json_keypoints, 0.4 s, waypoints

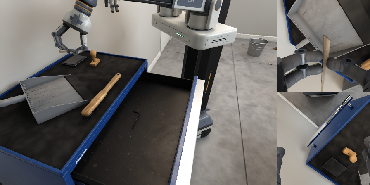R 538 18 351, 0 0 -100, 0 100 0, 126, tips 0 -75 146, 12 74 147, -12 74 147. L 813 352 281, 57 12 -81, -75 48 -45, 4, tips 0 13 129, 12 -9 130, -12 -9 130. Camera 814 1002 534, -32 -74 -59, -91 41 -2
{"right": {"points": [537.7, 17.7, 471.0, 537.7, -55.3, 351.0, 537.9, 90.8, 351.1], "thumb": [0.0, -74.9, 145.6], "index": [11.5, 73.6, 146.7], "middle": [-11.5, 73.6, 146.7]}, "left": {"points": [744.6, 337.2, 378.5, 803.7, 357.4, 275.4, 822.1, 345.7, 286.5], "thumb": [0.0, 12.6, 128.7], "index": [11.5, -9.1, 129.8], "middle": [-11.5, -8.8, 130.3]}}

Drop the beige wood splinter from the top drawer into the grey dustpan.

{"right": {"points": [537.9, 17.9, 470.9, 537.9, -55.2, 350.9, 538.0, 90.9, 350.9]}, "left": {"points": [788.6, 323.9, 292.3, 854.7, 344.7, 193.8, 868.9, 334.1, 203.1], "thumb": [0.0, 9.1, 126.8], "index": [11.5, -5.9, 128.3], "middle": [-11.5, -5.4, 128.4]}}
